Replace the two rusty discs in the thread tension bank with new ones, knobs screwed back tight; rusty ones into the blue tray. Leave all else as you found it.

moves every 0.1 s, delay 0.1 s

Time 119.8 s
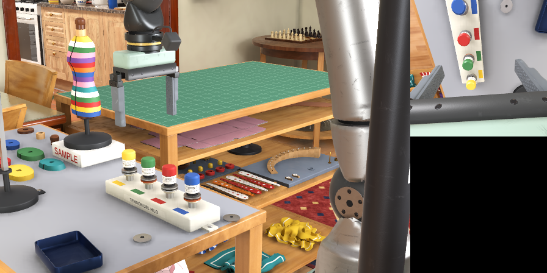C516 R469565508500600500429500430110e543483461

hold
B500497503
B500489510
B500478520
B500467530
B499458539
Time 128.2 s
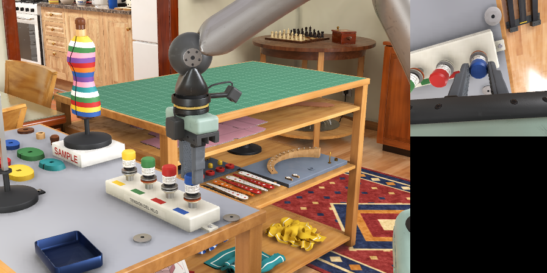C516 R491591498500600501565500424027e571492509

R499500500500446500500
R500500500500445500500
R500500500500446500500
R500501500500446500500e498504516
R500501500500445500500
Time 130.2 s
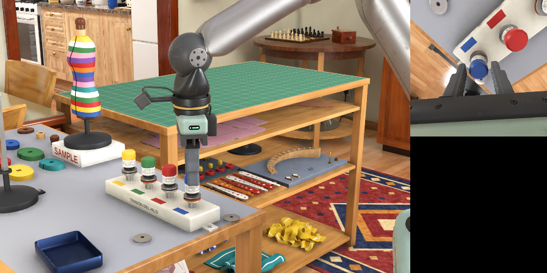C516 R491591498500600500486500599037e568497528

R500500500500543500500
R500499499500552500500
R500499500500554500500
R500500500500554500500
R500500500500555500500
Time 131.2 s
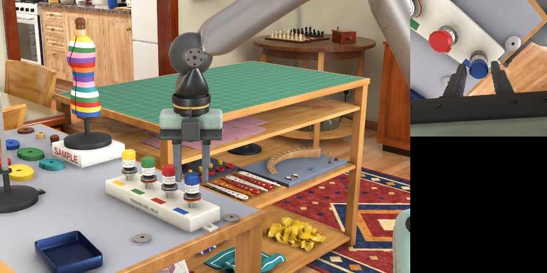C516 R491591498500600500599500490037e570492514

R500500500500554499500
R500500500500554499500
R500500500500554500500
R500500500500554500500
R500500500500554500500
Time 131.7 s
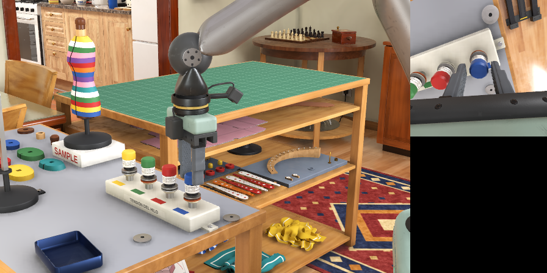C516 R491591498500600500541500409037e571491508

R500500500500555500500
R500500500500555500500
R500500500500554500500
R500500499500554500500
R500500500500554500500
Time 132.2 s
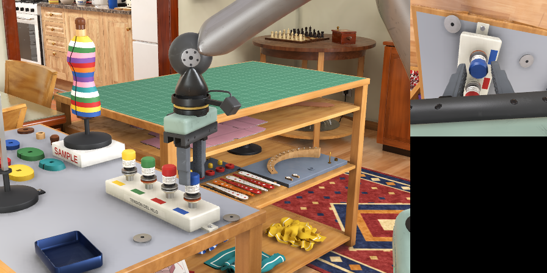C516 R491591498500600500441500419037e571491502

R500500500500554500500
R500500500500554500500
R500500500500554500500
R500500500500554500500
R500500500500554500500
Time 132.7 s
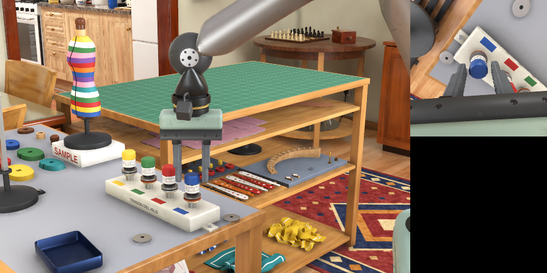C516 R491591498500600500401500510037e571491497

R500500500500554500500
R500500500500554500500
R500500500500554500500
R500500500500550500500
R500500499500531500500
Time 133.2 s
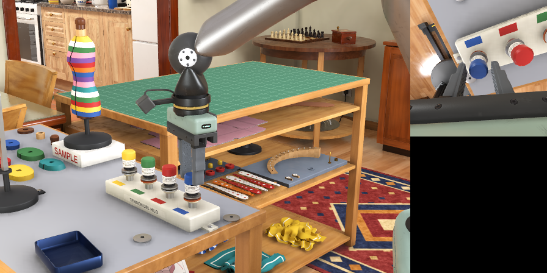C516 R491591498500600500459500591037e571491492

R500500500500511500500
hold
R500500500500499500462
hold
hold
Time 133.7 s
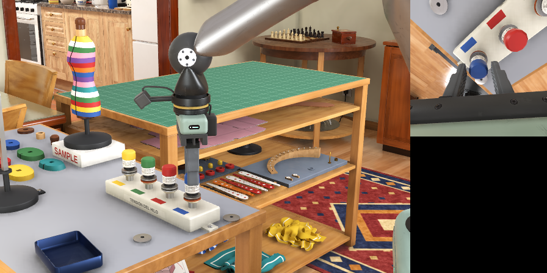C516 R491591498500600500486500599029e571492491

hold
R500500500500496500500
R500500500500477500500
R500500500500456500500
R500500500500448500500
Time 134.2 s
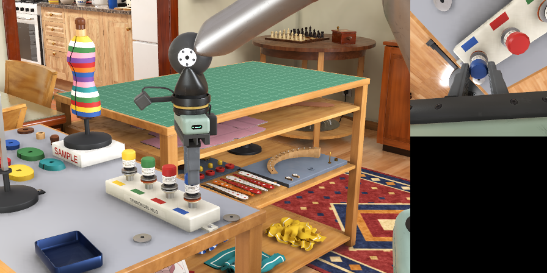C516 R491591498500600500470500595027e571491492

R500500500500446500500
R500500500500446500500e501499513
R500500500500446500500
R500500500500446500500
R500500500500446500500
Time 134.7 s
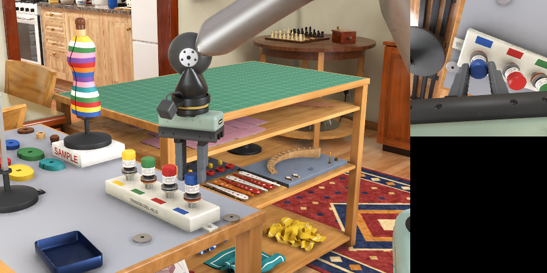C516 R491591498500600500403500524027e571491498

R500500500500445500500
R500500500500445500500
R499500500500446500500
R499500500500446500500
R499500500500446500500
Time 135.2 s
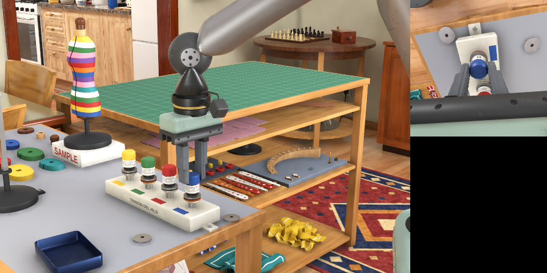C516 R491591498500600500431500428027e571491502

R499501500500446500500
R499501500499446500500
R499501500500446500500
R499501500500445500500
R499501500500445500500
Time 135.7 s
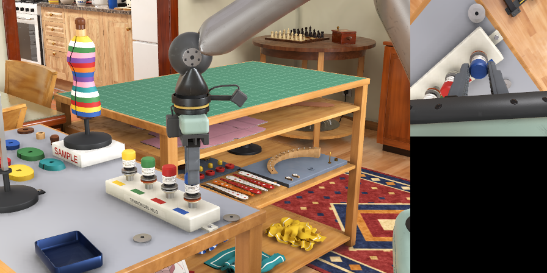C516 R491591498500600500528500404027e571491507

R499501500500446500500
R499501500500446500500
R499501499500446500500
R499501499500446500500
R499501499500446500500
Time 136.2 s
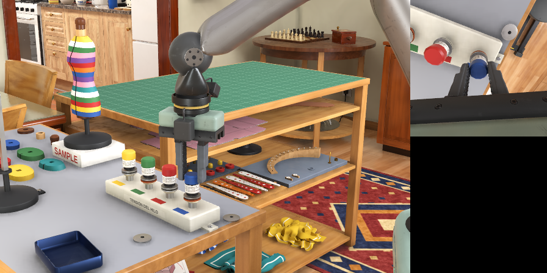C516 R491591498500600500597500476027e571492513

R500501499500445500500
R500501499500445500500
R500501499500446499500e497506518
R500501499500446499500
R500501500499446499500
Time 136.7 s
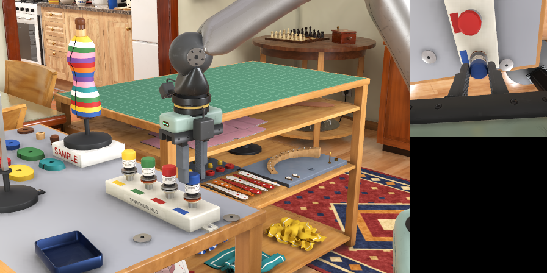C516 R491591498500600501569500572027e570494520

R500501500500446499500
R500501500500449500500
R500501500500469500500
R500501500500490500500
hold
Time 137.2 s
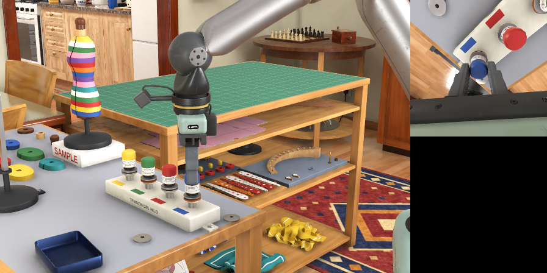C516 R491591498500600500487500599027e568497528

hold
R500501500500500500510
hold
hold
hold
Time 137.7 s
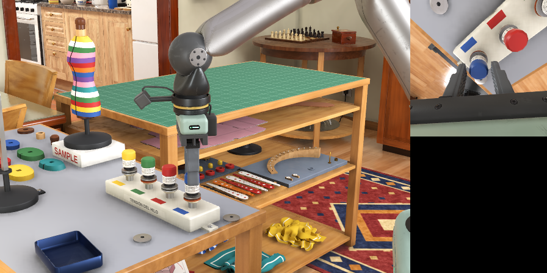C516 R491591498500600500485500599037e568497528

R500500500500513500500
R500500500500535500500
R500500499500550500500
R500500500500554500500
R500500500500554500500
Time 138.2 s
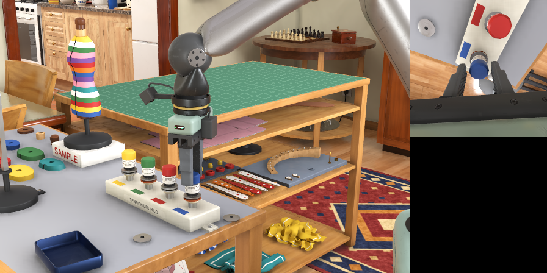C516 R491591498500600500541500591037e569496524

R500500500500554500500
R500500500500554500500
R500500500500554500500
R500499500500554500500
R500500500500554500500
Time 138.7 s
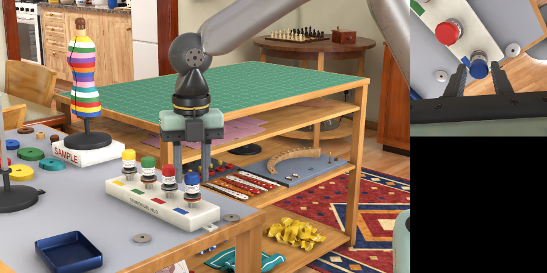C516 R491591498500600500599500511037e570493516

R500500500500554500500
R500500500500554500500
R500500500500554499500
R500500500500554499500
R500500500500555500500
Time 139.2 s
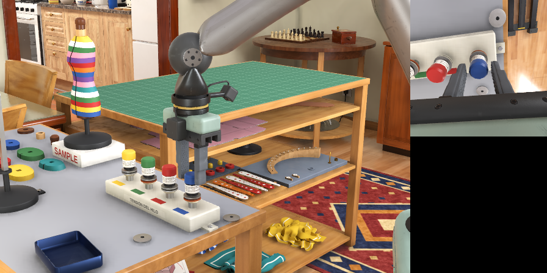C516 R491591498500600500559500419037e571492509

R500500500500554500500
R500500500500554500500
R500500500500554500500
R500500500500554500500
R500500500500554500500
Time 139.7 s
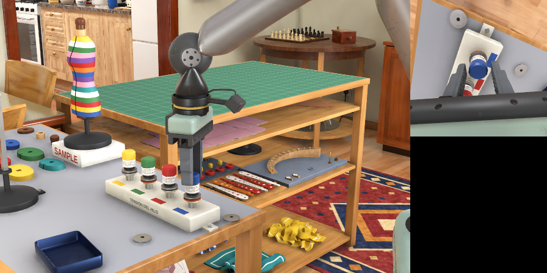C516 R491591498500600500460500408037e571491504

R500500500500554500500
R500500500500554500500
R500500500500555500500
R500500500500554500500
R500500500500554500500
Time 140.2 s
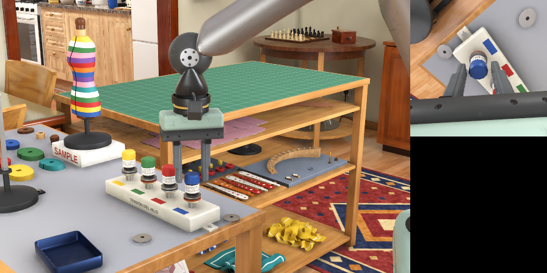C516 R491591498500600500401500489037e571491499

R500500500500554500500
R500500500500554500500
R500500500500554500500
R500500500500555500500
R500500500500555500500
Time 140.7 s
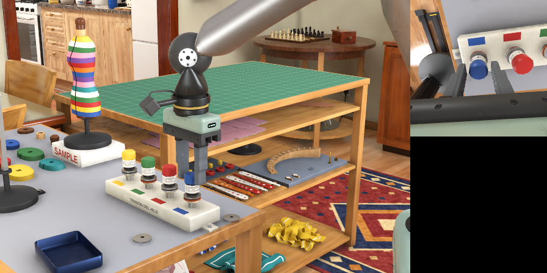C516 R491591498500600500441500581037e571491494

R500500500500541500500
R500500500500519500500
hold
hold
R500500500500500500462
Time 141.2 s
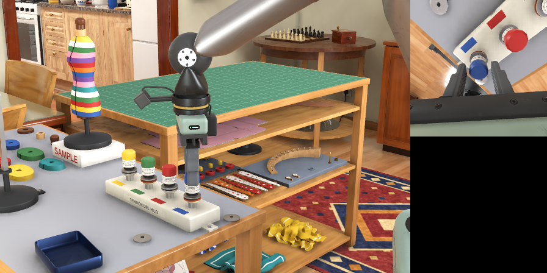C516 R491591498500600500486500599037e571492491

hold
hold
hold
R500500500500487500500
R500500500500465500500
R500500500500450500500
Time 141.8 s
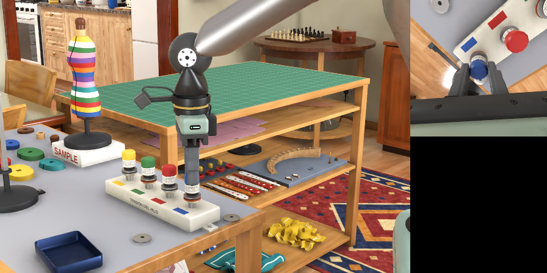C516 R491591498500600500478500598027e571492491

R500500500500446500500
R500500500500446500500
R500500500500446500500
R500500500500446500500
R500500500500446500500
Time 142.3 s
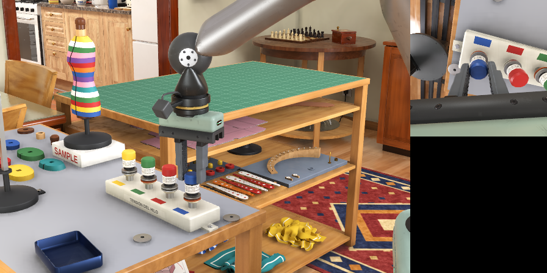C516 R491591498500600500406500534027e571491496

R500500500500446500500
R500500500500445500500
R499500500500445500500
R499500500500446500500e500500512
R499500500500446500500
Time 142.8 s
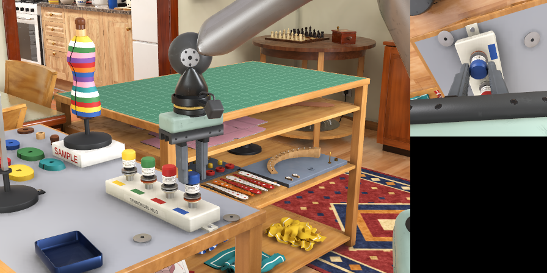C516 R491591498500600500424500435027e571491501

R499500500500446500500
R499500500500446500500
R499500500500446500500
R499500500500446500500
R499500500500446500500
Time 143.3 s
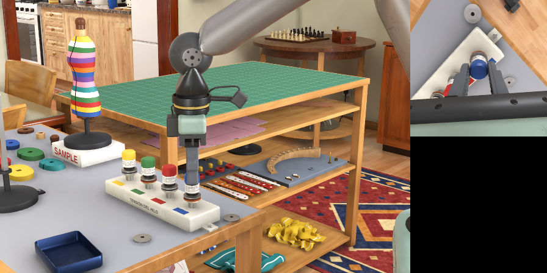C516 R491591498500600500518500402027e571491507

R499500500500445500500
R499501500500445500500
R499501499500446500500
R499501499500446500500
R499501499500446500500
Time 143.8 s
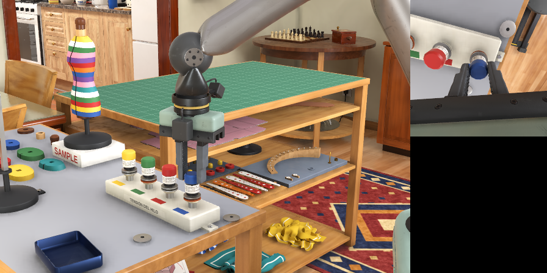C516 R491591498500600500594500466027e571492512

R500501499500446500500
R500501499500446500500
R500501499500445499500
R500501499500445499500
R500501499500446500500e497506518
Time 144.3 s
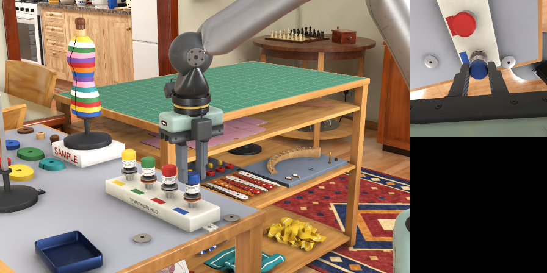C516 R491591498500600500576500565027e570494518

R500501500500446500500
R500501500500446499500
R500501500500458499500
R500501500500480500500
hold
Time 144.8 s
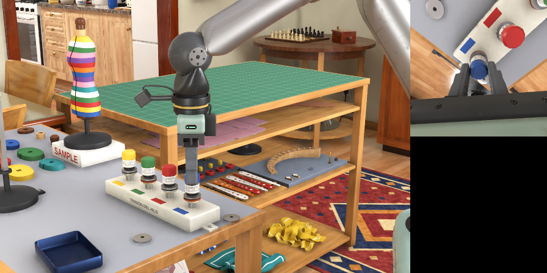C516 R491591498500600500490500599027e568497528

hold
R500501500500501500510
hold
hold
hold
